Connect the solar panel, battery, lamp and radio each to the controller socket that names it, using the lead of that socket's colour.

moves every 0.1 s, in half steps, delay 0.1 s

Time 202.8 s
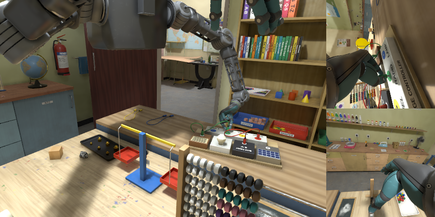C519 R531493343539589522553498415096t515488623i521606624m504606625r487607622e422499364 L590616509501566425600499500001t516463625i516441626m506455563r490457557e584501563

L499508498
L499508498t503489496i501510497
L500508500502500499500t504488495i502512496
L500508500t504486495i502513496r500500499
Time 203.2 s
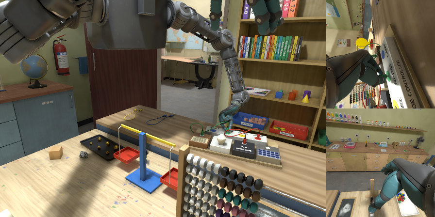C519 R531493343539589522553498415096t515488623i521606624m504606625r487607622e422499364 L590617509501566425600499500000t515463625i516440626m506455563r490457557e584502562

Lt505485495i503516495
Lt505484495i503517494m500500499
Lt505484494i503519493
hold
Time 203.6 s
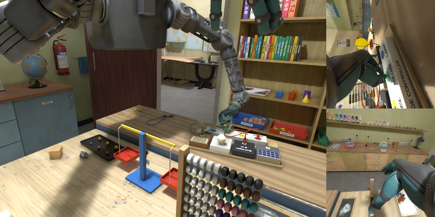C519 R531493343539589522553498415096t515488623i521606624m504606625r487607622e422499364 L590618509501566425600499500000t515461624i516440626m506455563r490457556e584502562

hold
hold
L502506499
hold
hold
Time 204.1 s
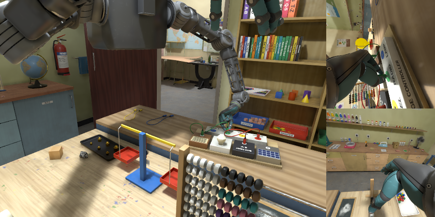C519 R531493343539589522553498415096t515488623i521606624m504606625r487607622e422499364 L590618509501566425600499500000t515461624i515440626m506455562r490457556e584502562

hold
Lt503492497i502510497
Lt501500500i500501500
Lt500502500i500498500
Lt500504500i499496500
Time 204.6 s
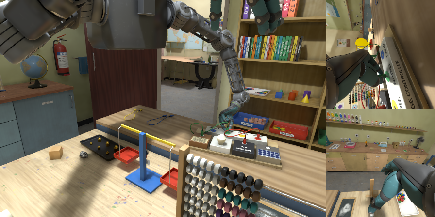C519 R531493343539589522553498415096t515488623i521606624m504606625r487607622e422499364 L590618509501566425600499500000t515462624i515439626m506455562r490457556e584503562

Lt500508500i499494499m500500502r500501502
Lt500509500m500503504r500502506
Lt500506500i500499499m500500505r500502508
Lm500502505r500502506
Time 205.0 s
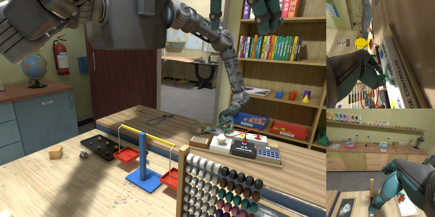C519 R531493343539589522553498415096t515488623i521606624m504606625r487607622e422499364 L590618509501566425600499500009t515469624i515433626m506456564r490458558e584503562

L500496500m500500507r500501504
L500492500m500500505r500500503
L497482499m500499504
L496472497i500501500
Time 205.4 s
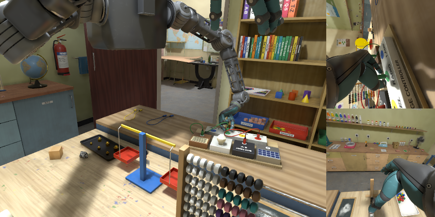C519 R531493343539589522553498415096t515488623i521606624m504606625r487607622e422499364 L590618509501566425600499500011t515471624i515434625m506457572r490460565e584502562

L494468496m500500502
L495474494
L495484494
Lt500500501
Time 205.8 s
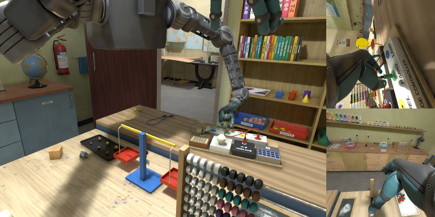C519 R531493343539589522553498415096t515488623i521606624m504606625r487607622e422499364 L589612508501566425600499500011t515472624i515434625m506457574r490459566e584497566

hold
hold
hold
L496500497t500494500i500504500
L496502496
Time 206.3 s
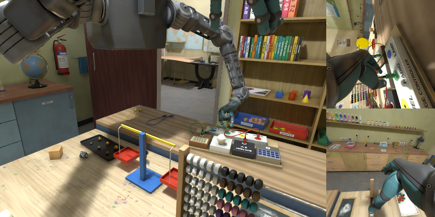C519 R531493343539589522553498415096t515488623i521606624m504606625r487607622e422499364 L589611508501566425600499500011t515472625i515434625m506457574r490459566e584497566

Lt500494500i500505500
Lt500494500i501505500
Lt500495500i501505500
Lt500494499i501505500
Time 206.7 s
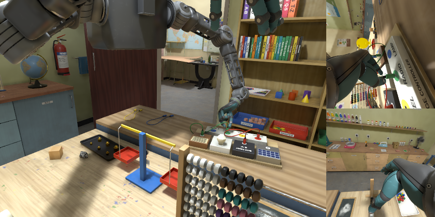C519 R531493343539589522553498415096t515488623i521606624m504606625r487607622e422499364 L588612507501566425600499500002t515465625i515439625m506457574r490459566e584497566

Lt500494499i500505500
Lt500495500i500505500
Lt500498499i500503499
Lt500493498i501508498m500500498r500500498
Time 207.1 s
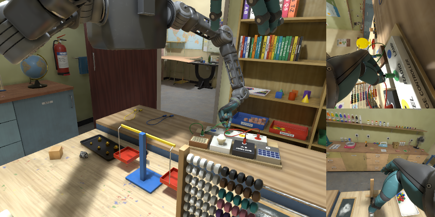C519 R531493343539589522553498415096t515488623i521606624m504606625r487607622e422499364 L589612507501566425600499500000t515460625i516443626m506457574r490459566e584497566

L503500501t501492497m500500497r500500497
L505500502i501508498m500500497
L508502503m500500497r500500497
L507504501t501492498m500500497r500500497
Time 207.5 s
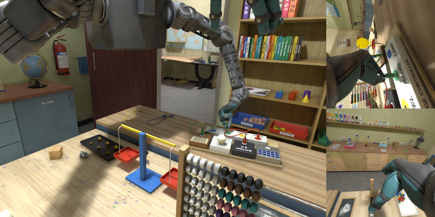C519 R531493343539589522553498415096t515488623i521606624m504606625r487607622e422499364 L589612508501566425600499500000t515460625i516444626m506457571r490459563e584497566

L505508502i502509497m500500497
L501512502t501491497i502510496m500500497r500499497
L499514503t502489497i502512496m500500497
L496516502t502489496i502513495m500500497r500499497
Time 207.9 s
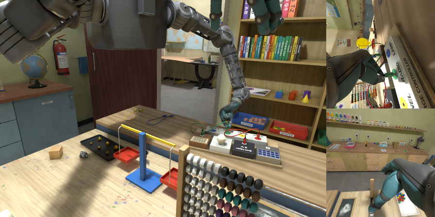C519 R531493343539589522553498415096t515488623i521606624m504606625r487607622e422499364 L590612508501566425600499500000t514459624i516444626m506457568r490459560e584498565

L496514502t502489496i502512495m500500497
L498514501i502512496m500499498r500499498
L498514501m500499498r500499498
L501514502502500499500
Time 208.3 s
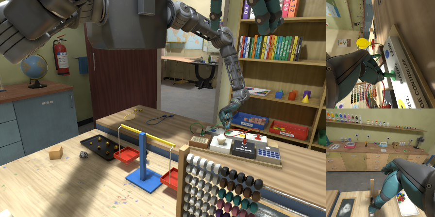C519 R531493343539589522553498415096t515488623i521606624m504606625r487607622e422499364 L589614508500566425600500500000t513454623i516447625m506456564r490458557e584499564

L501512502m500499499
hold
hold
hold
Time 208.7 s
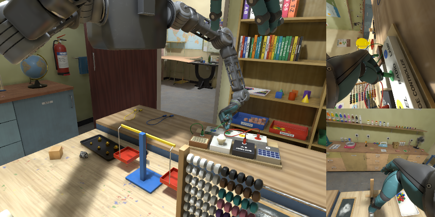C519 R531493343539589522553498415096t515488623i521606624m504606625r487607622e422499364 L589615508501566425600499500000t511454622i516447626m506455563r490457556e584500564

Lt505499499i501505497m500500502r500501502
Lt505509501i500496499m500501507r500501505
Lt504516502i499489500r500500507
Lt504515502i499489501r500500507
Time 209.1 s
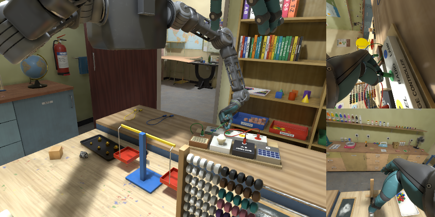C519 R531493343539589522553498415096t515488623i521606624m504606625r487607622e422499364 L590615508501566425600499500000t513459623i517445625m507456567r490458559e584500564

Lt501510501i499491501m500500504r500501505
Lt500504500i499496500m500500504r500502504
Li499499500m499500505
Lm499500506
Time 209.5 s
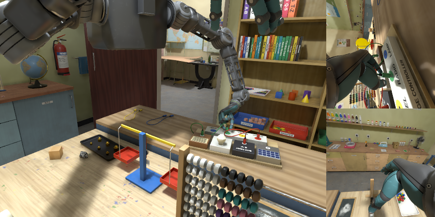C519 R531493343539589522553498415096t515488623i521606624m504606625r487607622e422499364 L589615508501567425600499500011t515471624i515435625m507456572r490460566e584500564

L499500498m499500506
L499498498
L499496498
L498494501m500500501
